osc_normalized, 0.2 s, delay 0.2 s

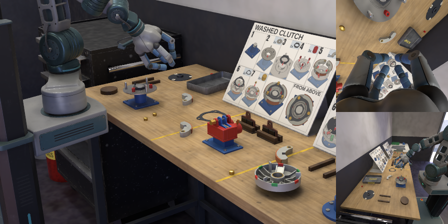R 436 -63 172, 64 -11 -76, 74 -18 65, 28, tips 0 -24 158, 23 0 157, 0 23 157, -23 0 157. Base. Camera -695 -1451 654, 59 73 -35, 77 -64 -5

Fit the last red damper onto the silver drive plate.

[-0.002, 0.001, -0.003, 0.000, 0.000, 0.000, 0.65, 0.000, 0.000, 0.000, 0.000, 0.000, 0.000, 0.000, 0.000, 0.000, 0.000, 0.000, 0.000, 0.073, -0.002, -0.076]
